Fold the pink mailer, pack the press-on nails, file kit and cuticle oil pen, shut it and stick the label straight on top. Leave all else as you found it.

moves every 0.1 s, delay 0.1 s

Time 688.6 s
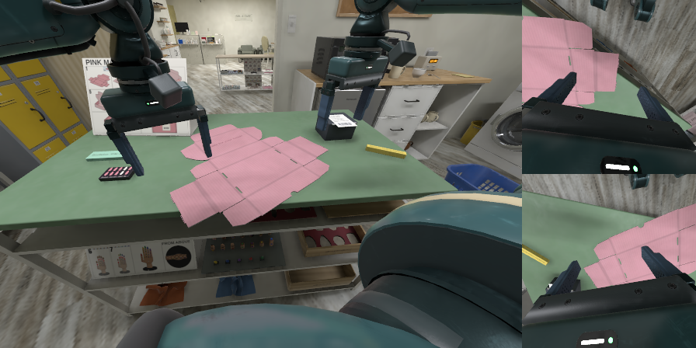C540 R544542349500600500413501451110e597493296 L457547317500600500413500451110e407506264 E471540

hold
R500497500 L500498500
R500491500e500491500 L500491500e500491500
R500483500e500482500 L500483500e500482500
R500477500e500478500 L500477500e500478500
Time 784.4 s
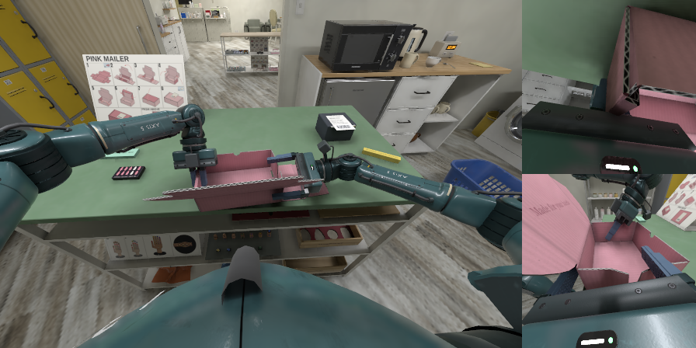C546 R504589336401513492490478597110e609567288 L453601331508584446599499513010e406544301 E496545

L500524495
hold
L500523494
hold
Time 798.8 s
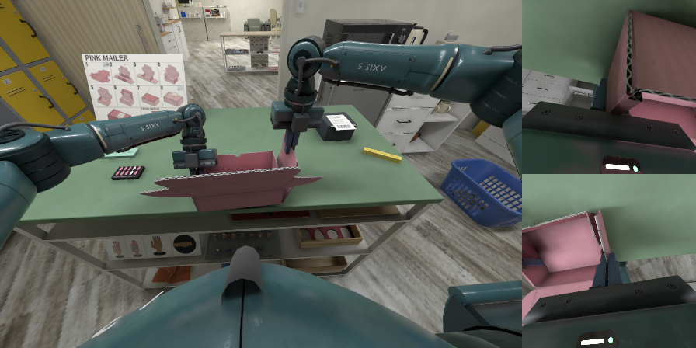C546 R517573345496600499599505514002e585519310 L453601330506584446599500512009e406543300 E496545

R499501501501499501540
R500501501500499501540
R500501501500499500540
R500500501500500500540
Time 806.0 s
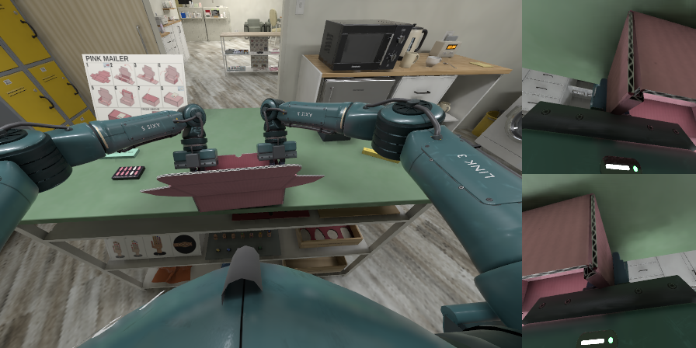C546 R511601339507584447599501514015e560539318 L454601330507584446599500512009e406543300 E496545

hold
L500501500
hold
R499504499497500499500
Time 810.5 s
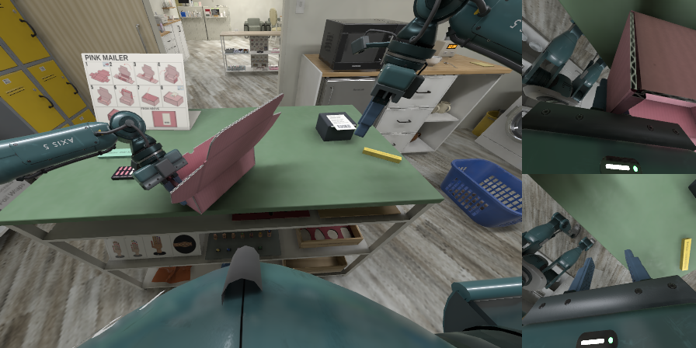C546 R556553340484599498549510587055e613521289 L448596320549583474547500588009e376542273 E496545

L501506503500475499500
L501507502501483500500
L500508502501492500500
L500508502500496500500e500499500
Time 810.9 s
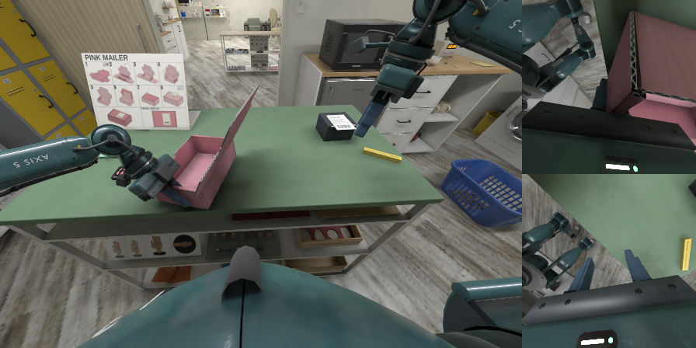C546 R556553340484599497549510586055e613521289 L448599321555583491517500599009e373542267 E496545

L500508502500496500500
hold
L500503499
hold
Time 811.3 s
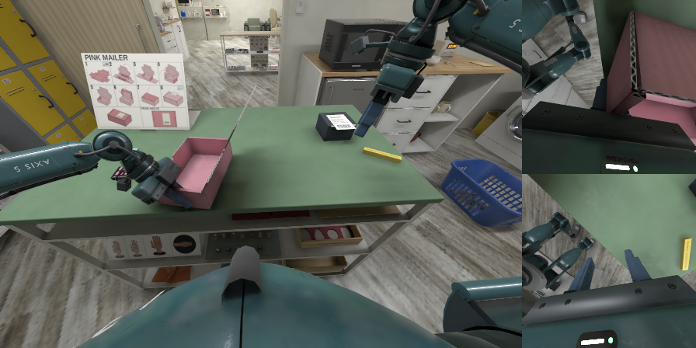C546 R556553340484599497549510586055e613521289 L448601322554584493514499599009e372541268 E496545

R500500500
hold
hold
hold
R500499500
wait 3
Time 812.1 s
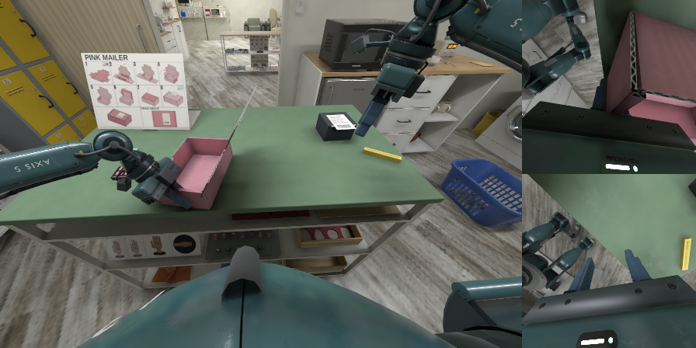C546 R556553340484599497549510586055e613521289 L448601322554584493514500599009e373541268 E496545

L500500500500500500500
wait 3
L500500500500500500540
L500500500500500500540
L500501500500500500540
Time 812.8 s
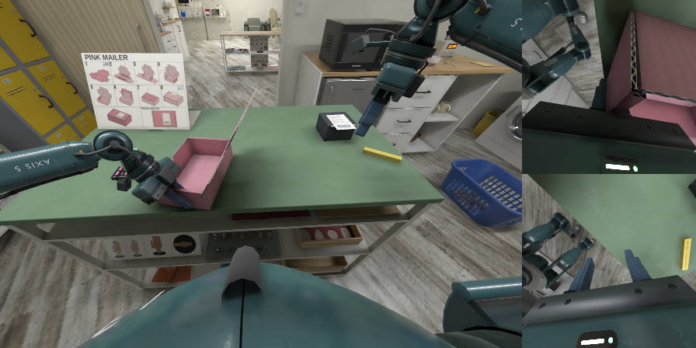C546 R556553340484599497549510586055e613521289 L448601322554584493514500599020e373541268 E496545

L500500500500500500540
L500500500500500500537
hold
hold
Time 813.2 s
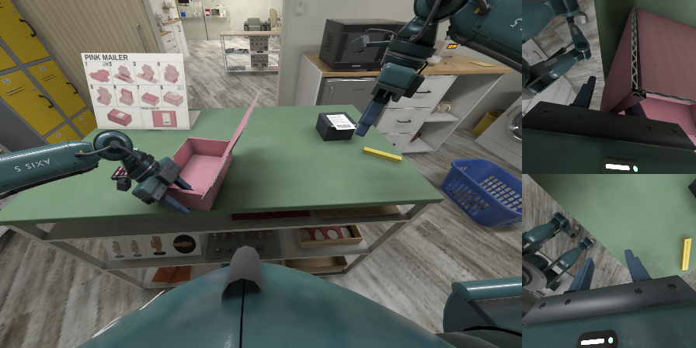C546 R556553340484599497549510586055e613521289 L448601322553584493514500599056e373541268 E496545

hold
hold
hold
L499497500
L497488499500499500500
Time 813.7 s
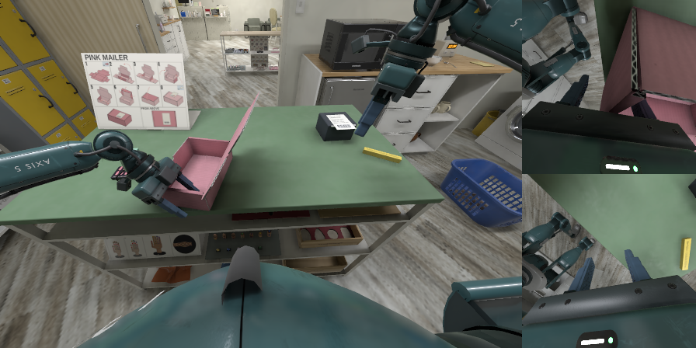C546 R556553340484599497549510586055e613521289 L448600322554584493514500599070e373541268 E496545

L495479499500499502500
L494475499500499503500
L490471500500500506500
L480462503501500513500
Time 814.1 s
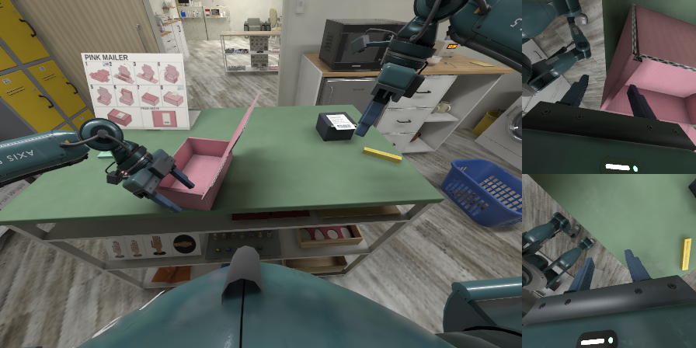C546 R556553340484599497549510586055e613521289 L446591321551586494512500599070e372537266 E496545

L474460504503505515500
L478474504505517510500
L484489505506528505500
L488497505507533502500
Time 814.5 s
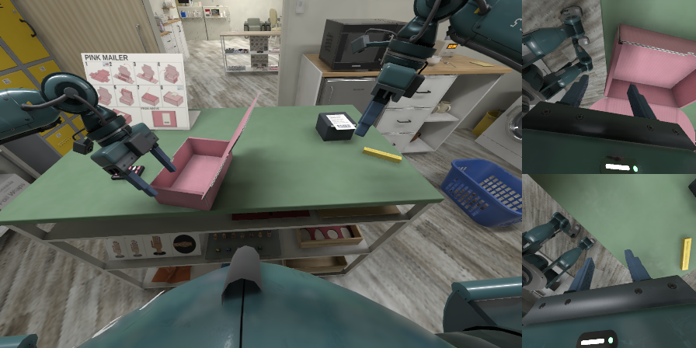C546 R556553340484599497549510586055e613521289 L436577323534594492529497596070e373532268 E496545

L489500504507535501500e505497508
L488500504506536501500
L488500505506536501500
L488500505506536500500
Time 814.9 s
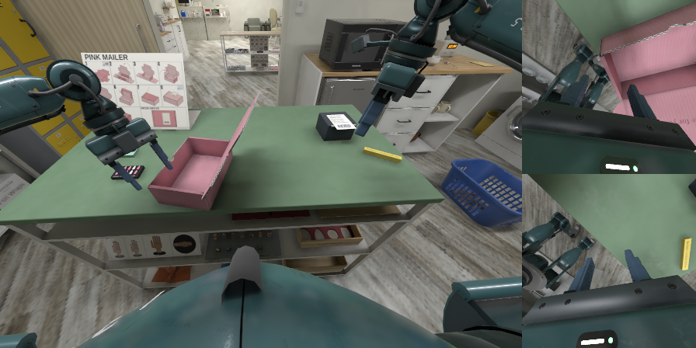C546 R556553340484599497549510586055e613521289 L431577325527595485574490567070e375531271 E496545

L488500505507536500500
L488500506507536500500
L488500506507536501500
L488500506506536501500
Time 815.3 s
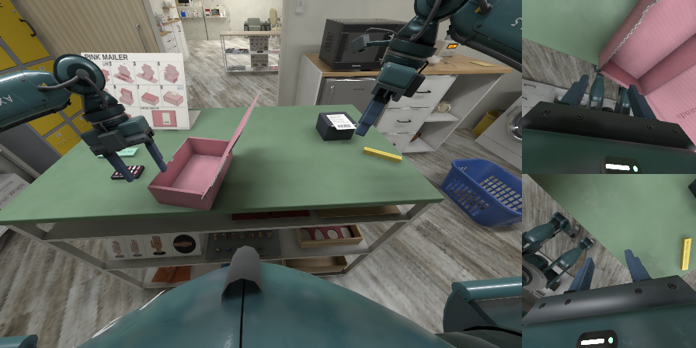C546 R556553340484599497549510586055e613521289 L426577327517597483598486517070e376532274 E496545

L488500506506536501500e501497501
L488500506507536500500
L488499507507536500500
L488500507506536501500
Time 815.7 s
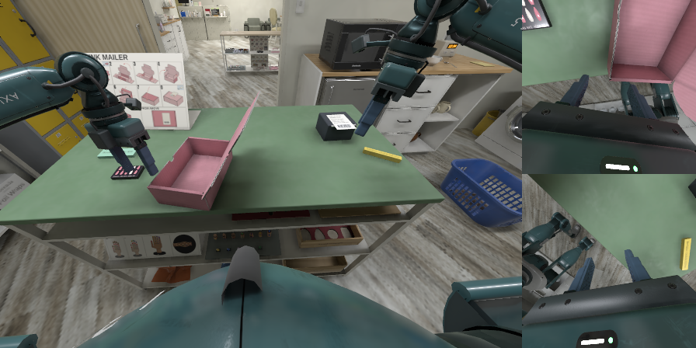C546 R556553340484599497549510586055e613521289 L420577329507599486592488462070e377531274 E496545

L489500507506535501500
L489499506506535500500
L489499507506536500500
L489500507507536500500
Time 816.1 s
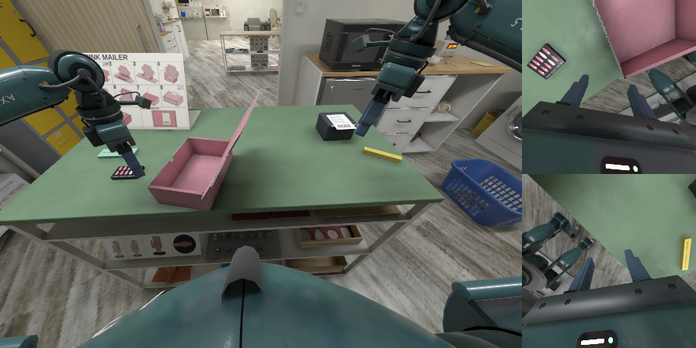C546 R556553340484599497549510586055e613521289 L415576332501600493559494419070e376532272 E496545

L491500506506530500500
L495499503503516500500e497497495
hold
R500501500
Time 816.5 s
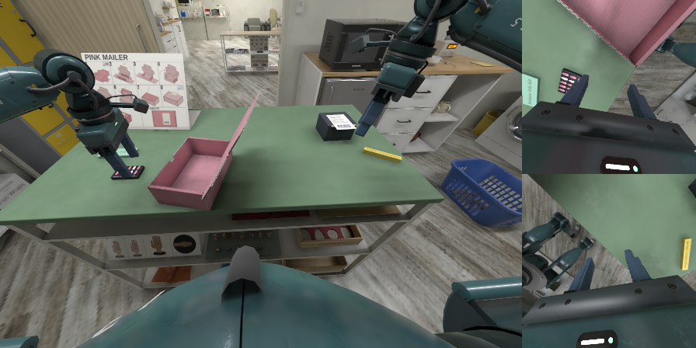C546 R556553340484599497549510586055e613521289 L412577334499600500527500404070e374532270 E496545

hold
hold
hold
L501499500
hold
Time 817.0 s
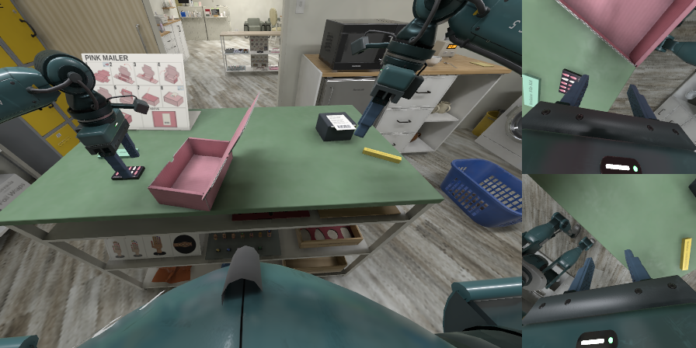C546 R556553340484599497549510586055e613521289 L412577334499600500527500404070e374532270 E496545

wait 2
B500501500
B500504498
B501509495
B501514492
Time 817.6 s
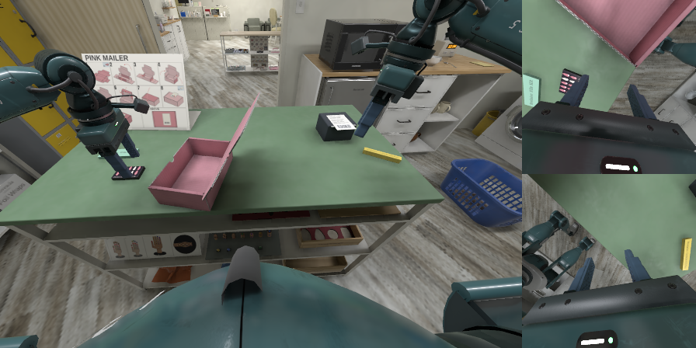C546 R556553340484599497549510586055e612521289 L412576334499600500527500404070e374532271 E496545

B501519489
B501524487
B502528485
B502531483
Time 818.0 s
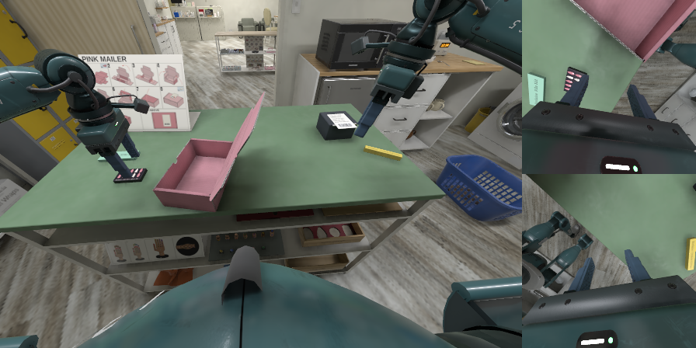C546 R556553340484599497549510586055e613521289 L412577334499600500527500404070e374532271 E496545

B502533481
L500500499 B502534481
B503535480
R500500500 B503536480
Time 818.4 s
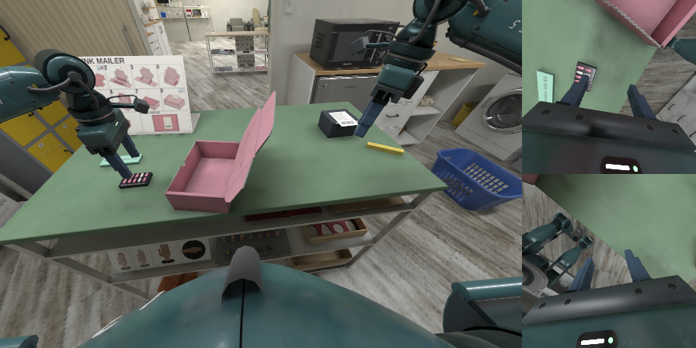C546 R556553340484599497549510586055e611521288 L412577334499600500527500404070e373532272 E496545

B503536480
B502534481
B502531483
B502528484
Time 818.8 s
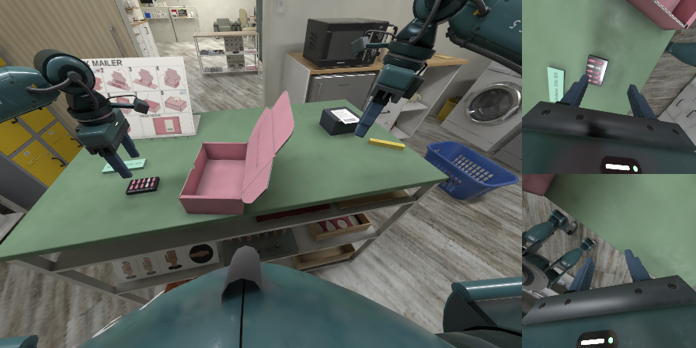C546 R556553340484599497549510586055e613521289 L412577334499600500527500404070e374532270 E496545

B502525486
B501521488
B501516491
B500511494
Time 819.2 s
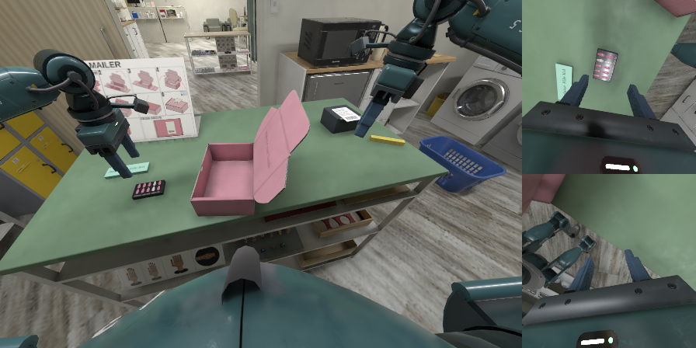C546 R556553340484599497549510586055e613521289 L412577334499600500527500404070e374532271 E496545

B500506497
hold
hold
E501500
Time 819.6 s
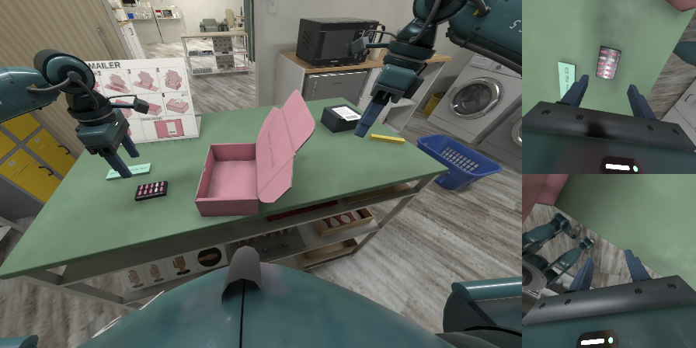C546 R556553340484599497549510586055e613521289 L412577334499600500527500404070e374532270 E496545

E516500
E543500
E572500
E588500
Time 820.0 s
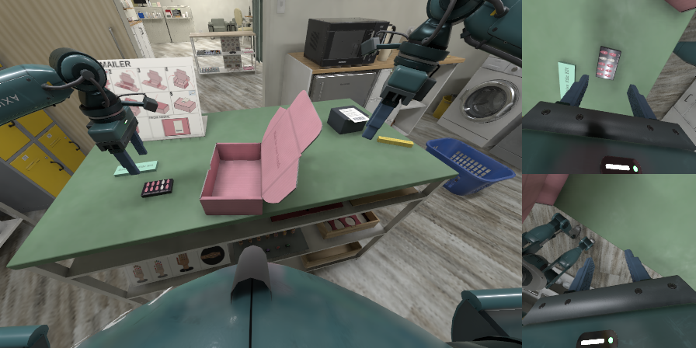C546 R571553330484599500561510578055e620521272 L428577346499600500513500401070e382532288 E504545

E582501
E555501
hold
hold
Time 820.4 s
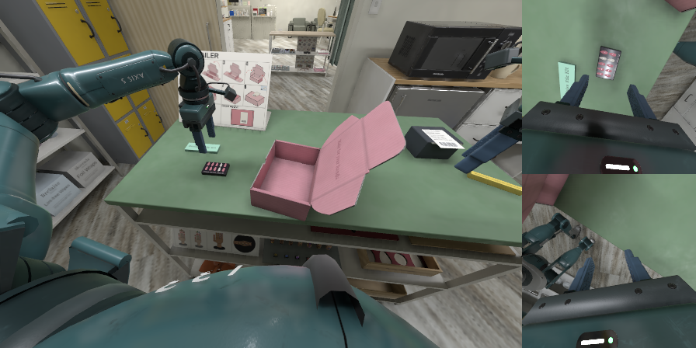C546 R596553307485599504580510559055e627521237 L462577360499600500486500401070e402532318 E520546

hold
hold
hold
hold
L501515501500500500515
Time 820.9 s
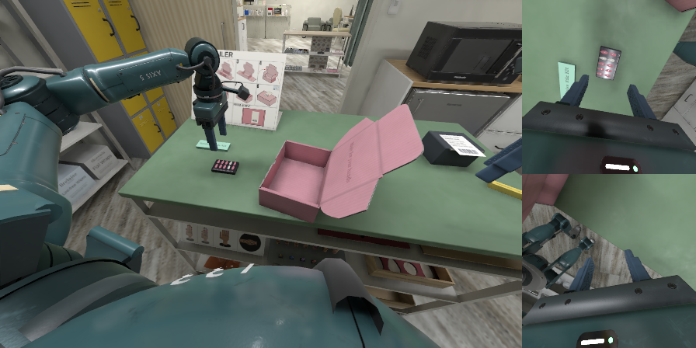C546 R597553305485599504581510557055e627521235 L465577361499600500484500401070e403532320 E521546

L502530502
L502536502
L502535503500499499500
L502535503
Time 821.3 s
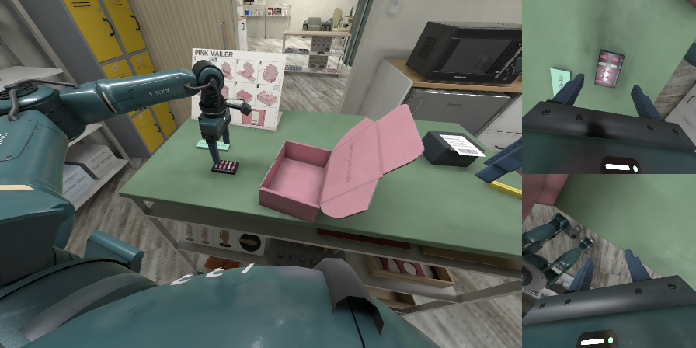C546 R597553305485599504581510557055e627521235 L466591362500600500484500401085e404537320 E521546

L502534502
L501528501
L500521500
L500512500
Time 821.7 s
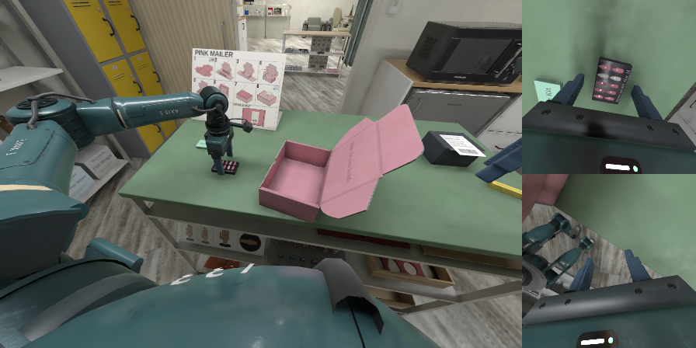C546 R597553305485599504581510557055e627521235 L466603363500600500484500401085e404541321 E521546

hold
hold
hold
L500500500500500500460
L500500500500500500460
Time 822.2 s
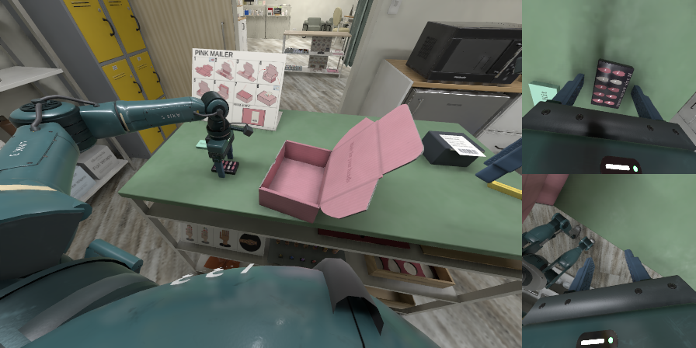C546 R597553305485599504581510557055e627521235 L466604363500600500484500401084e405542321 E521546

L500500500500500500460
L500500500500500500460
L500500500500500500460
L500500500500500500490
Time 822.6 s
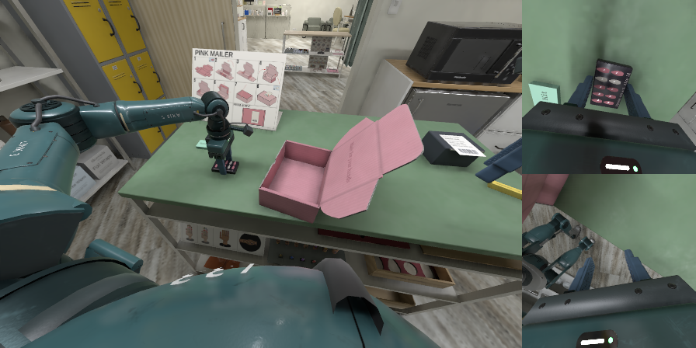C546 R597553305485599504581510557055e627521235 L466604363500600500484500401054e405542321 E521546

L500500500500500500490
L500500500500500500490
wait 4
L507477497500496500500
L516455494500490500500e507483506
L529451489500482500500e517481510
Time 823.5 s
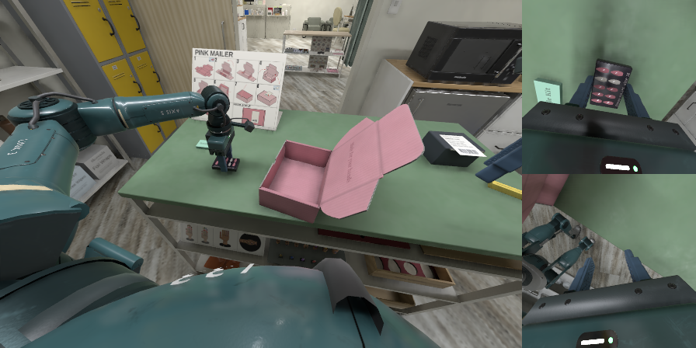C546 R597553305485599504581510557055e627521235 L471592361500600501495501400054e406538322 E521546

L540459485499476500500e527482514
L545468483499472500500
L545475483500470500500
L544485483500469500500
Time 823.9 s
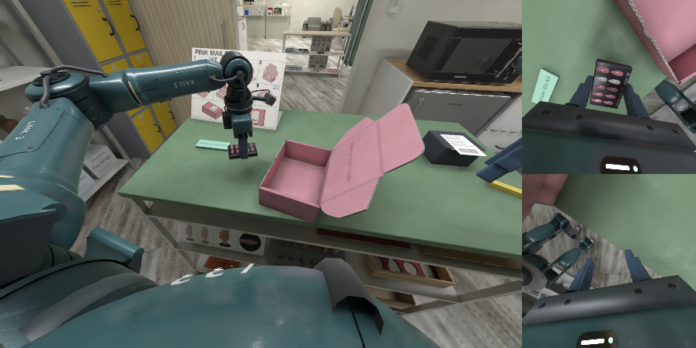C546 R597553305485599504582510557055e627521235 L491578354500600500537500407054e419531328 E521546

L543492484500467500500
L543495484500466500500
L543495484500467500500
L544495483500467500500
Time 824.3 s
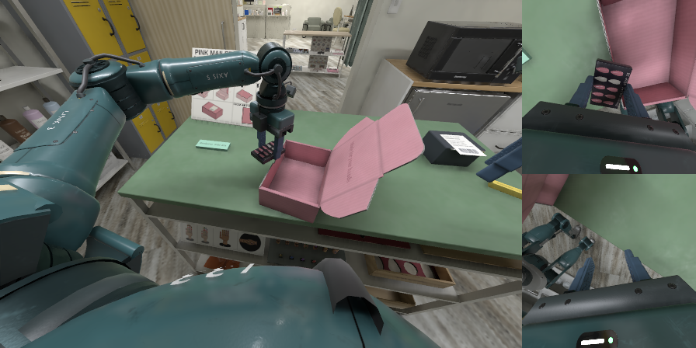C546 R597553305485599504582510557055e627521235 L510576347499600500578500437054e435529332 E521546

L544497483500468499500
L546508483501478499500
L544518483500489500500
L528515489
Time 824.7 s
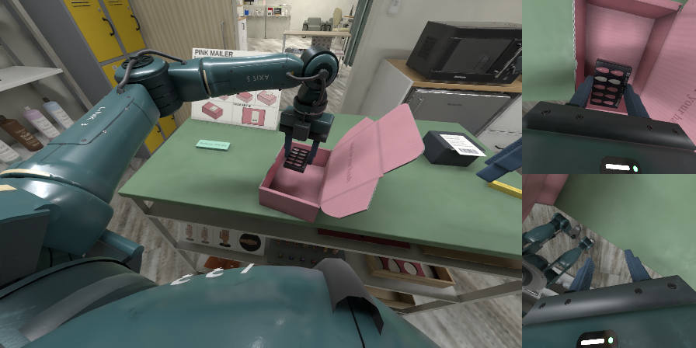C546 R597553305485599504582510557055e627521235 L529580339499600499592501461054e453529332 E521546

L509505497
L500500500
hold
L500503500
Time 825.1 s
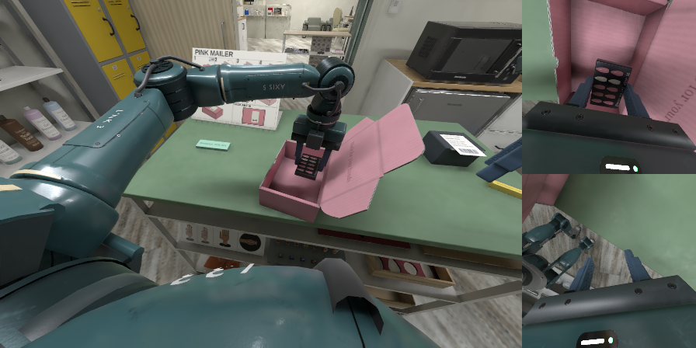C546 R597553305485599504581510557055e627521235 L530581339500600500592500461054e456530332 E521546

L500517500
L499532500
L499539501
L500537500
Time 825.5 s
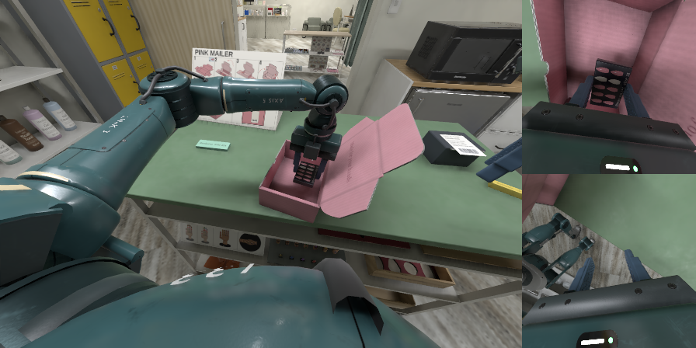C546 R597553305485599504581510557055e627521235 L530592339500600500592500461054e455535332 E521546

L501527500
L501516500
L500511500
L499510500
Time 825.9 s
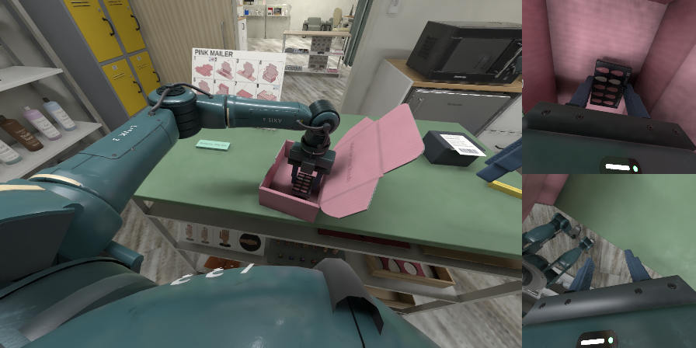C546 R597553305485599504581510557055e627521235 L530602339500600500592500461054e456540332 E521546

L500506500
L500502500
hold
hold
L500500500500500500510
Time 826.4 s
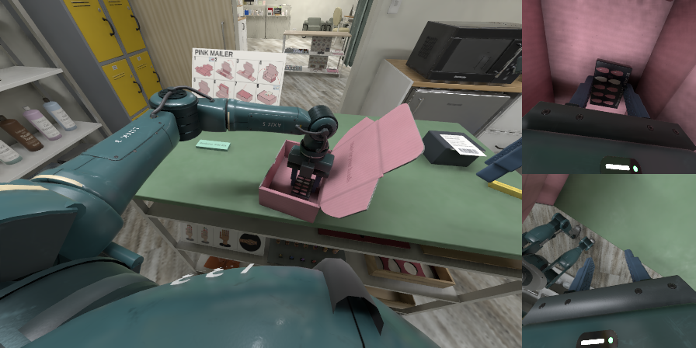C546 R597553305485599504581510557055e627521235 L530603339500600500592500461054e456541332 E521546

L500500500500500500509
hold
hold
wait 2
L500495500
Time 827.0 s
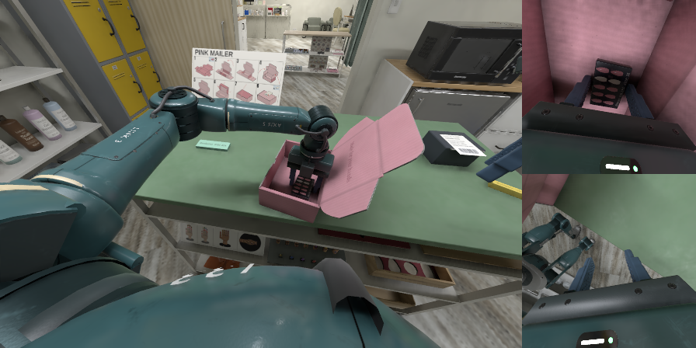C546 R597553305485599504581510557055e627521235 L530603339500600500592500461063e456541332 E521546

L500485500
L500475500
L500467500
L500462500
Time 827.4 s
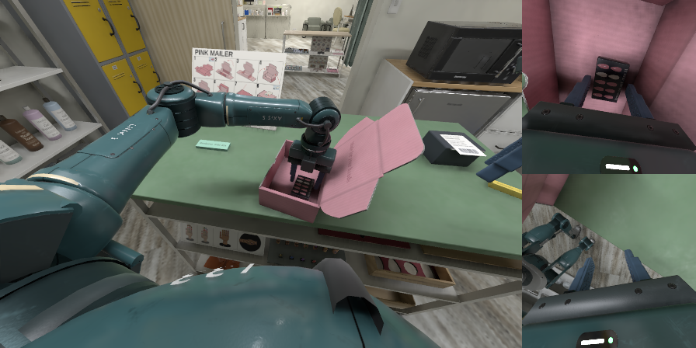C546 R597553305485599504581510557055e627521235 L530595339500600500592500461063e455536333 E521546

L500460500e501478499
L488469508500505500500e489483500
L467485521500515500500e471493502
L452497530500522500500e456500501
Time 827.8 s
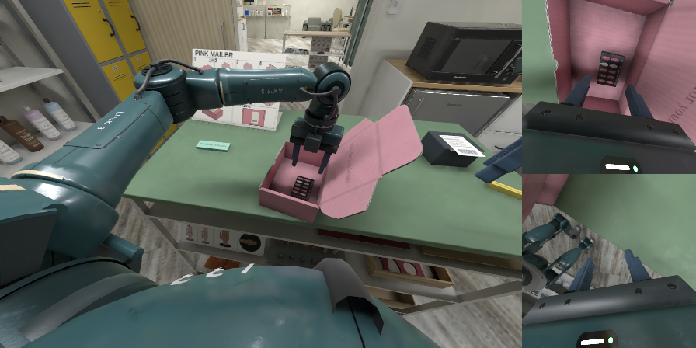C546 R597554305485599504581510557055e627521235 L523581344500600500587500452063e449530333 E521546

L449499532500524500500
L449498532500525500500
L450497532500524500500
L449498532500524501500
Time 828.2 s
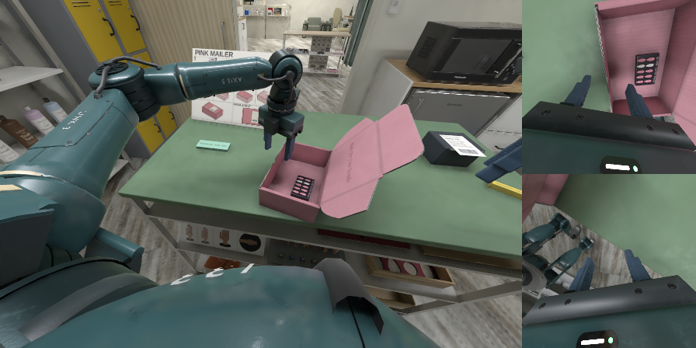C546 R597553305485599504581510557055e627521235 L503580356501600500567500426063e430531331 E521546

L448499533500525501500
L449499533500525500500
L449498532500524500500
L449498532500524501500
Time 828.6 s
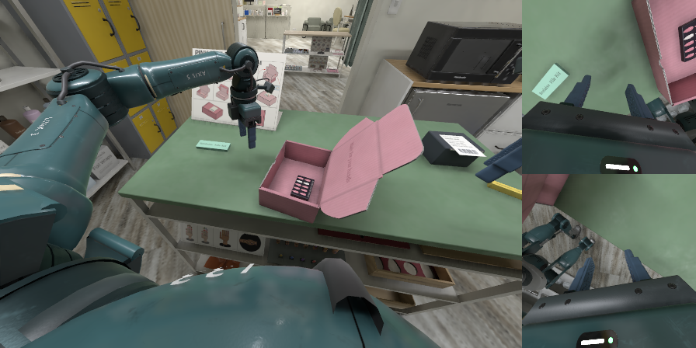C546 R597553305485599504581510557055e627521235 L481579370501600500536500407063e417532327 E521546

L449498532500524501500
L450498532500524500500
L449498533500525500500
L460508530501520500500
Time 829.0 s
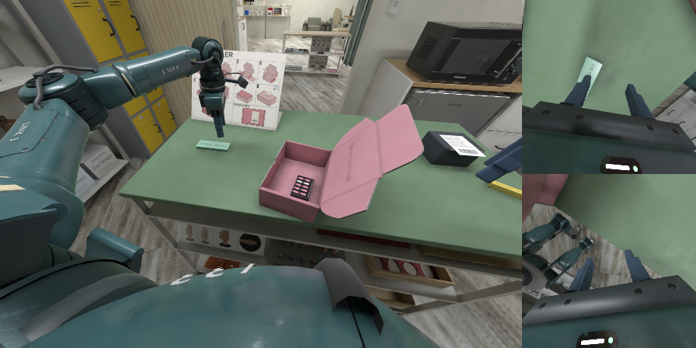C546 R597553305485599504581510557055e627521235 L458578384500600499501499400063e412533325 E521546

L480527526501512500500
L494531518501506501500
L500518508
hold
